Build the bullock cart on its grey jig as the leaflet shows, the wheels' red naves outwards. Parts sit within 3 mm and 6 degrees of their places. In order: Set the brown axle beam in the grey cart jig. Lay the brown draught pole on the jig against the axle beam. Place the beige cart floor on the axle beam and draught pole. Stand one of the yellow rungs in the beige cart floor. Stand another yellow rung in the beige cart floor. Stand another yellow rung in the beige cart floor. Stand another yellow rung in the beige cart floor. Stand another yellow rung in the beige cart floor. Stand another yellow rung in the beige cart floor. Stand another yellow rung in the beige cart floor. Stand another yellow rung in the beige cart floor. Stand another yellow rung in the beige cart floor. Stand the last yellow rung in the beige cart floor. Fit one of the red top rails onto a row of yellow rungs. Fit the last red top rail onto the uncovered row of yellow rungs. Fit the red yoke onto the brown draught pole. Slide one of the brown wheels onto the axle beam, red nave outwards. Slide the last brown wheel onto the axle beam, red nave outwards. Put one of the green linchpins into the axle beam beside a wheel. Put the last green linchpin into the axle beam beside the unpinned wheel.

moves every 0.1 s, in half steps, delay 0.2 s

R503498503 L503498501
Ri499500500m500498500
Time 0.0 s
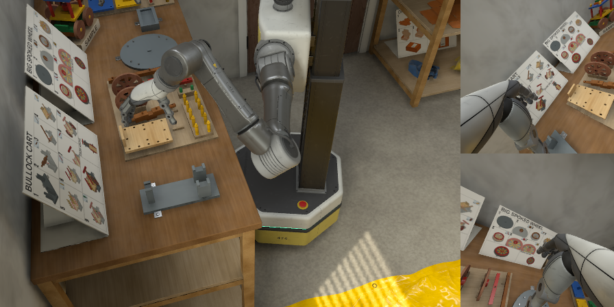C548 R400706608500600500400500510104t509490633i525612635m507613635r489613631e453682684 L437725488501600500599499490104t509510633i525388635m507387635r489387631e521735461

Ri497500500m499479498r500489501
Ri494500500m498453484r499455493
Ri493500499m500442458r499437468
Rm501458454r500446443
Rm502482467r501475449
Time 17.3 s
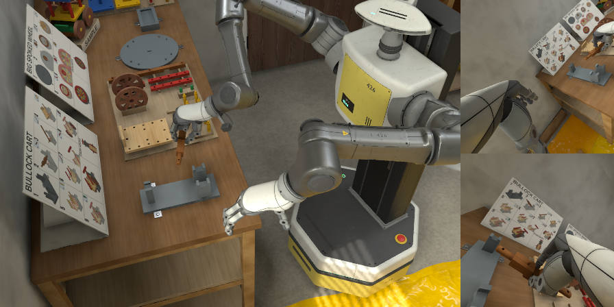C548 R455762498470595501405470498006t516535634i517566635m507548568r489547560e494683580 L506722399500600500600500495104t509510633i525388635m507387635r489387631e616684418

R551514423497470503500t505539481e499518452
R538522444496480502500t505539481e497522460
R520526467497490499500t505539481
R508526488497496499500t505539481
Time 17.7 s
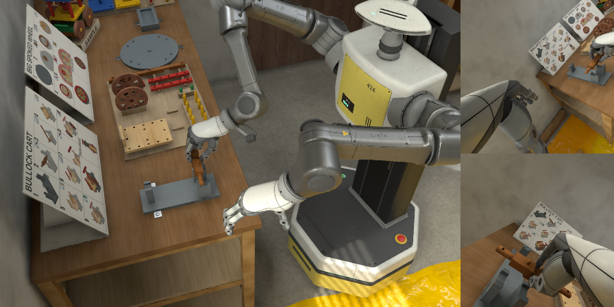C548 R466765481468595493408467477006t516535634i517566635m507548568r489547560e494685571 L506722399500600500600500495104t509510633i525388635m507387635r489387631e616684418

R502522499t505539481
R500516504t505539481
R500508504t505539481
Rt505539481
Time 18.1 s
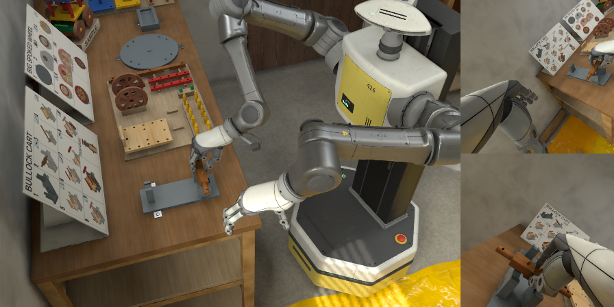C548 R467770480469595492409468476006t516535634i517566635m507548568r489547560e493688568 L506722400500600500600500495104t509510633i525388635m507387635r489387631e616684418

Rt505539481
Rt505539481
Rt505539481
Rt505539481
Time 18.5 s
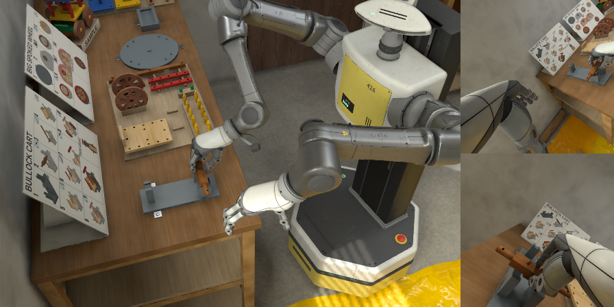C548 R467771480469595492408468476006t516535634i517566635m507548568r489547560e493689568 L506722399500600500600500495104t509510633i525388635m507387635r489387631e616684418

Rt505539481
R502496504t505539481
Rt505539481
Rt505539481
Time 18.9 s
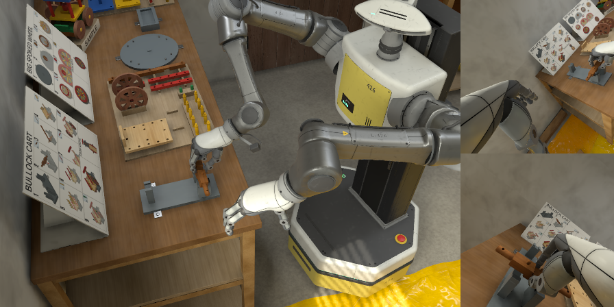C548 R467771480469595492408468476006t516535634i517566635m507548568r489547560e493689569 L506722399500600500600500495104t509510633i525388635m507387635r489387631e616684418

Rt505539481
Rt505539481
Rt505539481
R502500504500502496500t505539481
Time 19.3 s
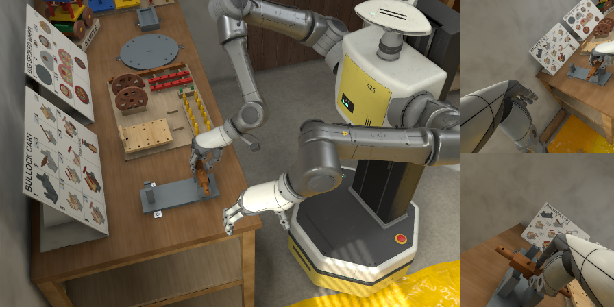C548 R467771480469595492408468476006t516535634i517566635m507548568r489547560e493689569 L506722399500600500600500495104t509510633i525388635m507387635r489387631e616684418

R502502504500502491500t505539481
R502504504499502492500t505539481
R500506504t505539481
R500506504t505539481
